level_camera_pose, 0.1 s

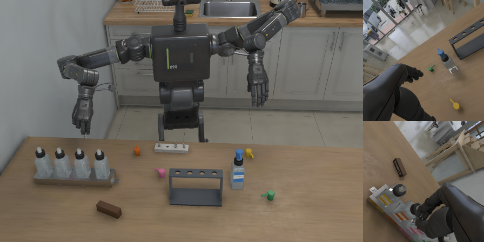R -416 915 1244, -21 98 2, 5 4 -100, 1, tips 15 35 124, 24 50 126, 6 52 126, -10 41 59, -22 40 54. L 280 827 1346, 0 100 0, -7 0 100, 96, tips 15 12 123, 21 -106 124, 4 -106 125, -13 -107 122, -28 -104 102. Base. Camera 2014, -1 57 82, 100 2 0
R396729561479598502505504400001t500500500i500500500m500500500r500500500l500500500 L570707587500600500493500600096t500500500i500500500m500500500r500500500l500500500 B500500500

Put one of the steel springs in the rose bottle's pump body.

R383724555475597503505504400000t500507498i499496499m500496498l501500501
